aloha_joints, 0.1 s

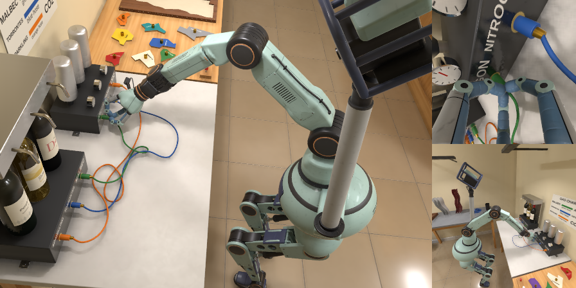R joints 2 39 86 85 23 90, 695 73 821, 62 36 -69, -72 -8 -69, 2, tips 0 -6 129, 9 5 134, -10 5 134. Torso joints 161. Base. Camera 122 913 1831, 13 -65 -75, -94 -33 12
[0.029, 0.678, 1.505, 1.476, 0.393, 1.573, 0.01, 0.000, -0.006, 0.129, 0.009, 0.005, 0.134, -0.010, 0.005, 0.134, 0.161, 0.000, 0.000, 0.000]

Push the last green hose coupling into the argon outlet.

[0.028, 0.681, 1.501, 1.485, 0.392, 1.565, 0.00, 0.000, -0.014, 0.131, 0.009, 0.005, 0.130, -0.009, 0.006, 0.130, 0.161, 0.000, 0.000, 0.000]
